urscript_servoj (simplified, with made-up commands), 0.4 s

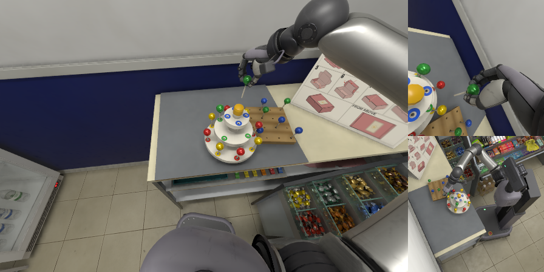R joints 128 47 78 100 -74 -63 16, 509 -58 248, 7 1 -100, 78 63 6, 17, tips 13 25 104, 20 54 105, 5 55 105, -8 34 48. Torso joints 711. Base. Head 9 56. Camera 121 10 511, 55 9 -83, 16 -99 0
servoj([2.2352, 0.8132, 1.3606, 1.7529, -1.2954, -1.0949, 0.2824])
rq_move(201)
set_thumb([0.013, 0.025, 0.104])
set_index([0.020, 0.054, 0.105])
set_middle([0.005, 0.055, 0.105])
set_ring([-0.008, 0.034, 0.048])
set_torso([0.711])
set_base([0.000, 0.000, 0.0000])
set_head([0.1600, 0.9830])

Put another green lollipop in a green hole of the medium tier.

servoj([2.3611, 0.8014, 1.4933, 1.9201, -1.1565, -1.1990, 0.3858])
rq_move(248)
set_thumb([0.014, 0.036, 0.101])
set_index([0.019, 0.048, 0.103])
set_middle([0.005, 0.049, 0.103])
set_ring([-0.009, 0.035, 0.047])
set_base([0.000, 0.000, -0.0003])
